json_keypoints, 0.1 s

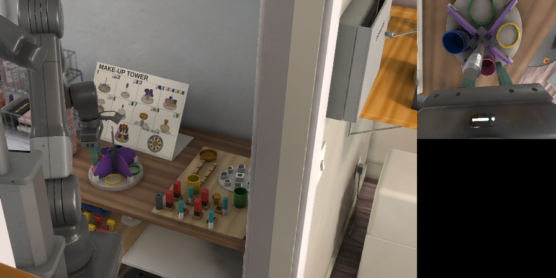R 479 19 65, 0 -7 -100, -100 -7 0, 40. Base. Camera -1002 -455 1126, 84 7 -55, 9 -100 1
{"arm": {"points": [479.1, 27.0, 184.9, 509.1, 21.0, 65.1, 449.4, 16.5, 65.3]}, "base": [0.0, 0.0, 0.000]}

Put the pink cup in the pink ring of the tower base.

{"arm": {"points": [478.6, 27.9, 184.2, 513.9, 21.3, 64.5, 444.2, 16.0, 64.7]}}
